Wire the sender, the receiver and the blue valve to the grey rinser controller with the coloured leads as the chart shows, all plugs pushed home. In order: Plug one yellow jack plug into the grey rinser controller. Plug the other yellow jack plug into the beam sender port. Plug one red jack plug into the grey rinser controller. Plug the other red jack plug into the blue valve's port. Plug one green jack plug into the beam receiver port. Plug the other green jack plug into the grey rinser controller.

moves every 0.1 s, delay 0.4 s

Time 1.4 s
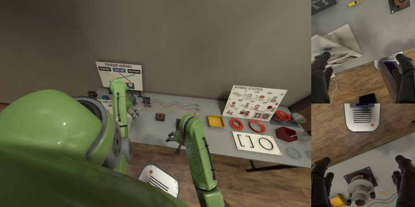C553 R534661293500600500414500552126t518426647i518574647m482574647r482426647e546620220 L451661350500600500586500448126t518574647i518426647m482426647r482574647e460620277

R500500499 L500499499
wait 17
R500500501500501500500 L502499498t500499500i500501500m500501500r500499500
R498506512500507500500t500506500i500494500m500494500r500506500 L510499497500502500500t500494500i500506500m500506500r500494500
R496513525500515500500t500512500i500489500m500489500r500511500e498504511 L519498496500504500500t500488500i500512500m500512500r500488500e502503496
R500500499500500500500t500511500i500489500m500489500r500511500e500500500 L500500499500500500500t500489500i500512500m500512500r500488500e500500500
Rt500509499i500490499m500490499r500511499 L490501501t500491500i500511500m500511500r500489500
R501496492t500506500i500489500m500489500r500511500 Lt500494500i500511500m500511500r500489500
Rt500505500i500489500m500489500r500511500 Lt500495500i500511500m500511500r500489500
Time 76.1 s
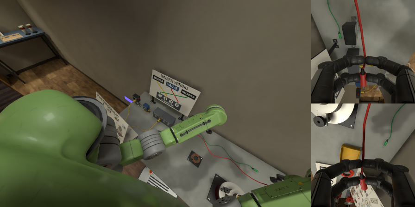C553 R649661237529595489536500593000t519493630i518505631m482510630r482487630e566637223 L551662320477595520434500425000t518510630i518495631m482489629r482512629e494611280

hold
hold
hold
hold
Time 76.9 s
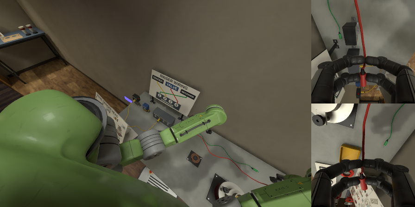C553 R648662237529595489536500593000t519493630i518505631m482510630r482487630e565637223 L551662320477595520434500424000t518510630i518495631m482489629r482512629e493612280

R454511528502490507500 L468509516495513496500
R454513528501489507500 L468510516495513496500
R454513528501488507500 L469510517495513496500
R454513528502489508500 L469509517495513497500
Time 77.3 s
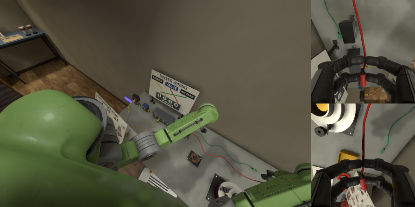C553 R638664244525596492529500596000t519493630i518505631m482510630r482487630e558638222 L544664324482597519428500431000t518510630i518495631m482489629r482512629e486615280

R454513529501489508500 L468509516495513497500t500490494
R454512529500489508500 L468510516495514497500
R452512529500488507500e498499499 L469509517495514498500e492510502
R452512529501488506500e496498496 L469509516495514499500
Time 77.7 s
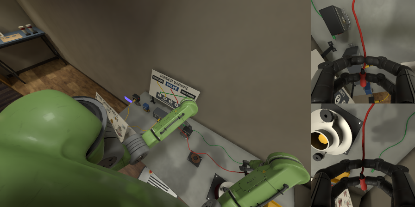C553 R619669256517598497513501599000t519493630i518505631m482510630r482487630e550639219 L532669331492599513415500447000t518510630i518495631m482489629r482512629e476621278

R452511528501488506500e498498497 L469509516496515499500
R453510528500488505500 L468509516497515500500
R453510529500487504500 L468510516498515500500
R453509529501487503500 L469510516499516500500
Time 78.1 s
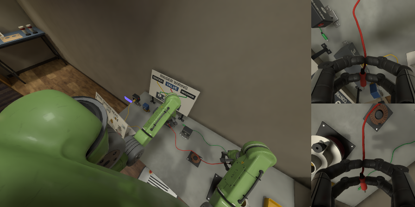C553 R599675270507600499496501600000t519493630i518505631m482510630r482487630e546639217 L519673339498600506406500465000t518510631i518495631m482489629r482512629e470624278

R452508529501487502500 L470509516500517500500
R452507529501486501500 L469509515501517501500
R452508529501486501500 L468509515501517501500
R452508530501486501500 L468510516500517501500
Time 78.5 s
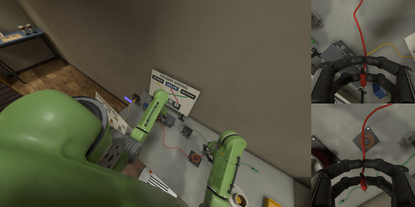C553 R579679283501600499477501597000t519493630i518505631m482510630r482487630e546639217 L505677347500600500401500488000t518510631i518495631m482489629r482512629e468627280

R452508530501486501500 L469510516500517500500
R452508529501486501500 L470510516501516500500
R452510529501486501500 L470511515501516501500
R453512529501487501500 L470513514501516501500
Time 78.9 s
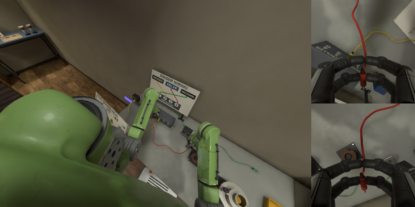C553 R559683296500600499458501591000t519493629i518505631m482510630r482487630e547641223 L492682354500600500401500513000t518510631i518495631m482489629r482512629e467630282

R455517527501489501500 L470517514501516501500
R457521526501490501500 L472520514501515500500
R460526524501492501500 L475524512501513500500
R464529521502493501500 L478527510501511501500
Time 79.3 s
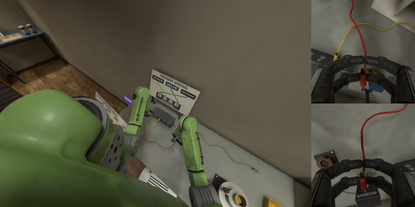C553 R538688309501600499440501580000t519493629i518505631m482510630r482487630e544642235 L479687362500600499407500538000t518510631i518495631m482489629r482512629e465633286

R472526515502495502500 L482523507501509501500
R480519510502497502500 L488516504501506501500
R490509505 L495508501501503500500
L499502499
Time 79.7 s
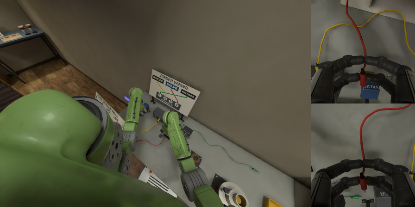C553 R520698321501600498428502570000t519493629i518505631m482510630r482487630e538640248 L466696368500600499418501558000t518510631i518495631m482489629r482512629e463636291

hold
hold
hold
hold
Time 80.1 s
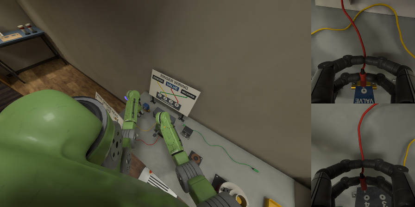C553 R511706326500600499425501566000t519493629i518505631m482510630r482487630e535638253 L461704371500600499424500565000t518510631i518495631m482489629r482512629e462637294

R500500500
R501500500
hold
hold
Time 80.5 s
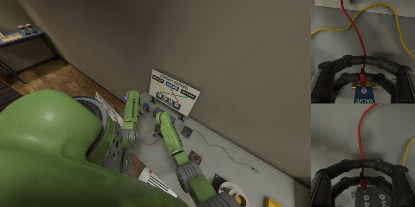C553 R511706327500600500425499566000t519493629i518505631m482510630r482487630e534639253 L460704371500600500424500565000t518510631i518495631m482489629r482512629e461637294

hold
R507507508500500499500t500512492i500480485m500481488r500520488 L506507506500500501500t500486490i500520484m500519488r500481488
R513515516500499499500t500514490i500478482m500478485r500522485 L511515513499500501500t500484489i500523482m500522486r500479486
R514516517i500477482r500523485 L512517515499500501500r500478486
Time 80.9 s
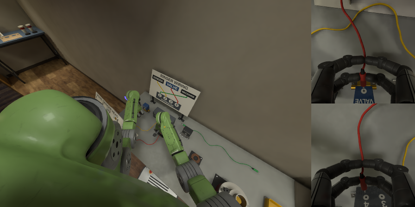C553 R511706327500600500425499566000t519493629i518505631m482510630r482487630e534638253 L461704371500600500424500565000t518510631i518495631m482489629r482512629e461637294

R512512514501500499500 L510514512m500522486
R507506507 L505506506
L501500500
Lt501484488
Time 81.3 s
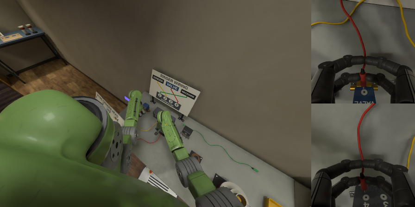C553 R515711332501600500424500565000t519494629i518504630m482510629r482488629e535637258 L464709375499600499424500565000t518509631i518496630m482489629r482511629e462637298

L500498497
hold
R501500500
L501500500
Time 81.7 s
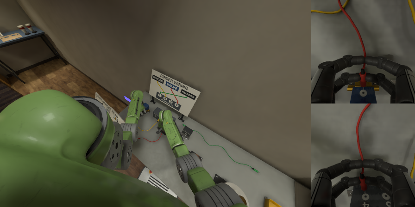C553 R517713334501600500424501565000t519494629i518504630m482510629r482488629e535635260 L465712377499600499424500565000t518509631i518496631m482489629r482511629e463636301

R501500500 L501500500
L501499499
hold
hold
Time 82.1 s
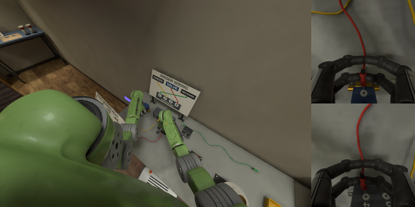C553 R517713335501600501424501565000t519494629i518504630m482510629r482488629e535635261 L465711378499600499424500565000t519509630i518496631m482489629r482511629e463636302

hold
hold
L501499500
R501499501 L501498501t499484489
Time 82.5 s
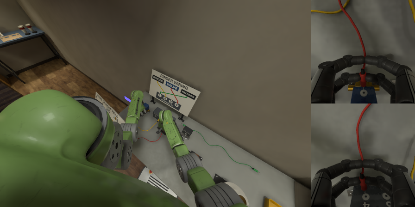C553 R517714335501600501424501565000t519494629i518504630m482510629r482488629e535635261 L466712378499600499424500565000t519509630i518496631m482489629r482511629e463636302

R502498502 L502498501
R503498503 L503499502
R503499502 L503499502t500484488i500523481
R503499502 L503499503
R503499503 L503499503
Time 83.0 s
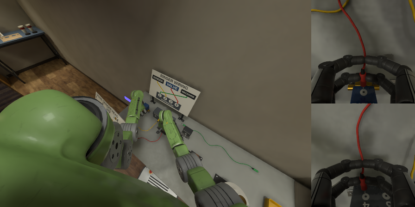C553 R517714335501600501424501565000t519494629i518504630m482510629r482488629e535635261 L466711378499600499424500565000t519509631i518496631m482489629r482511629e463636302

R504499504 L504498502
R503499502 L503498501
L502498501500500500500m500522485r500478485
hold
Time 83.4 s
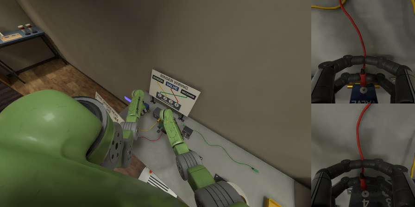C553 R518713337501600501424501565000t519494629i518504630m482510629r482488629e535634263 L467712380499600499424500565000t519509631i518496631m482489629r482511629e464635304

hold
R503499502 L503499502
R505499504 L505499505
R506499506 L506498506
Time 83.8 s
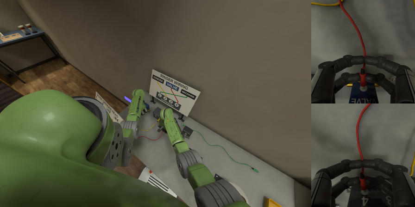C553 R520713338501600501424501565000t519494629i518504630m482510629r482488629e535633264 L468711381499600498424500565000t519509631i518496631m482489629r482511629e464635305

R506499508 L506499506
R507499508 L507498508
R508498510 L507498509
R509498512 L508498511
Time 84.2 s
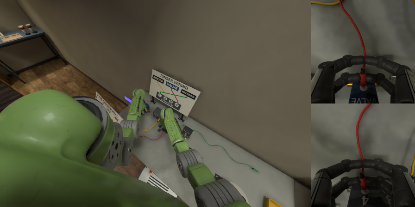C553 R520713339501600500424501565000t519494629i518504630m482510629r482488629e536633265 L469712382499600499424500565000t519509631i518496631m482489629r482511629e465634307

R510499513 L510498512
L508499510
Lm500522486
hold
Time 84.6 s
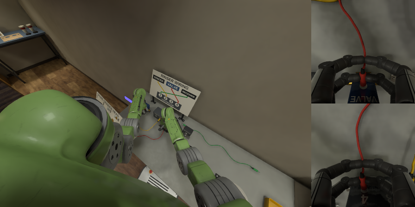C553 R522714341502600500424501565000t519494629i518504630m482510629r482488629e537631269 L471712384499600498424500565000t519509631i518496631m482489629r482511629e467634310

hold
R505499505 L505498505
R503498502i500478482r500522486 L503497502r500478486
R503499502t500507494i500486488m500485490r500515491 L503498502t500490492i500515488m500515491r500485491
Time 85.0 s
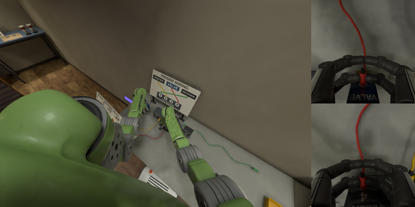C553 R523714343502600500424501565000t519494629i518504630m482510629r482488629e538630270 L471712385499600498424500565000t519509631i518496631m482489629r482511629e467633312

R503499502t500495500i500503497m500499498r500502498 L503498502t500502497i500497496m500501498r500498497
Rt500486503i500515500m500510501r500492501 Lt500512501i500485500m500491502r500508501
Rt500485503i500518501m500511501r500490502 Lt500513501i500482500m500489502r500510501
Rt500487502i500517501m500511501r500489502 Li500485502m500488502r500510502
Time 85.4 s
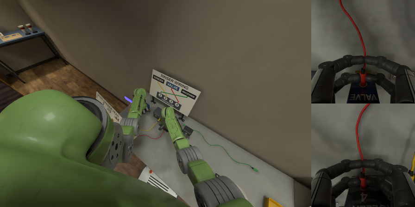C553 R522714342502600501424501565000t519494629i518504630m482510630r482488629e537631268 L471712384499600499424500565000t519509631i518496631m482489629r482511629e466634310

Rt500496500i500507501m500505501r500495501 Lt500503500i500493501m500495501r500505501
Rt500500499i500501500m500501500r500499500 Lm500499500r500501500
Rm500499500
hold
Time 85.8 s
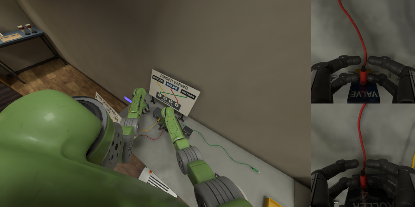C553 R522713342502600501424501565017t519482631i518515630m482517630r482483630e536631268 L470711384499600499424500565017t519518631i518485630m482483630r482517630e465633309

R500496498t500499500i500501500m500501500r500499500 L500496499t500501500i500499500m500499500r500501500
R499483497i500501500m500501500 L500483498
R497468494500502500500t500498500i500502500m500502500r500498500 L498468495500498500500t500502500i500498500m500498500r500502500
R495454491500507501500 L495455490500493500500t500502500
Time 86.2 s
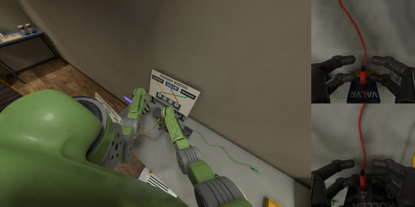C553 R521713341501600501424501565028t519478631i518522631m482522631r482478631e535631267 L470711383499600499424500565027t519521631i518478631m482478631r482522631e465633308

R495445488499512501500 L494447487501488500500
R502443486499516501500 L498447485501483499500
R512447484499519500500e502496498 L506451483500479499500e501491490
R530463483499520500500e512499490 L521465481499478499500e502496497
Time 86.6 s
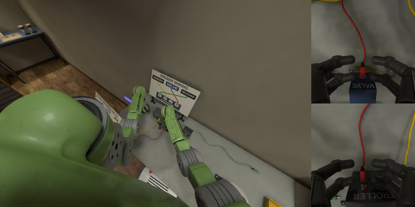C553 R521706340501600501425500566029t519477631i518523631m482523631r482477631e536632264 L469704382499600499423500564029t519522631i518477631m482477631r482523631e464633306

R547479482499519501500 L534480480499477500500
R556492482498518500500 L540492479499478500500
R558498482499517500500 L543497479499479500500
R559500481499516500500 L543499480499479499500
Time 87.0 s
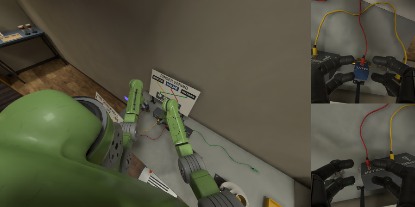C553 R522683335500600501442499581031t519476630i518524631m482524631r482476631e537633260 L469683377500600501410499544031t519524631i518476631m482476631r482524631e464630300

R558500481499515499500 L541500480500480499500
R557499482499516499500 L541500480500480499500
R557500482499516499500 L542499480499480499500
R558500482499516499500 L542499480499480499500
